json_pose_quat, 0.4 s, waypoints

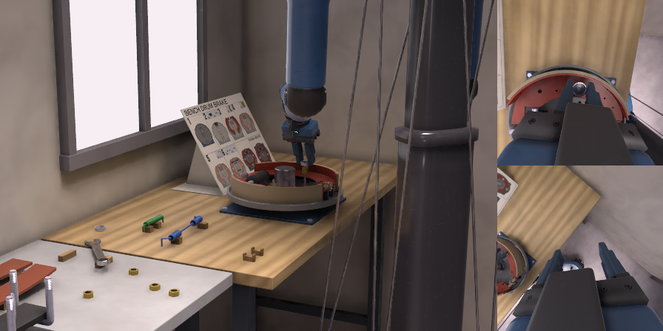R 427 -370 1093, 42 0 -91, 0 -100 0, 69. L 457 10 893, 22 -30 -93, -82 -58 0, 26. Base. Camera -1552 1109 1412, 89 -40 -23, -42 -91 0
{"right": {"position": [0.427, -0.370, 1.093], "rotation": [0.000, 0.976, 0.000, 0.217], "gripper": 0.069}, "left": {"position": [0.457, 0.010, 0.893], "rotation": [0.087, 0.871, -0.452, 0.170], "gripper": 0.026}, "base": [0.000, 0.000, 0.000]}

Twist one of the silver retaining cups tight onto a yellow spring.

{"left": {"position": [0.456, 0.011, 0.892], "rotation": [0.101, 0.819, -0.542, 0.161], "gripper": 0.001}}
